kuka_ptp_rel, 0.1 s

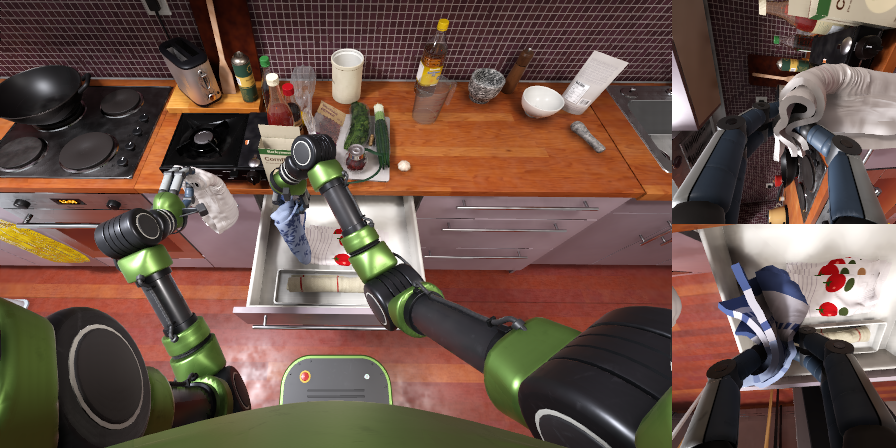R joints -30 27 86 33 -90 128, 546 118 992, 0 0 -100, -2 -100 0, 2, tips 0 -14 146, 12 5 145, -12 6 146. L joints 29 -7 133 19 -88 -23, 551 362 1128, 99 -1 -13, -13 0 -99, 3, tips 0 13 145, 12 -6 147, -12 -7 147. Torso joints 693. Base. Head 0 60. Camera 100 2 1682, 50 0 -87, 0 -100 0

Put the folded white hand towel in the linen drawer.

R: PTP_REL {A1 0.99, A2 -0.90, A3 0.47, A4 0.75, A5 -0.06, A6 -1.09}
R: GRIP(0.0)
L: GRIP(0.0)
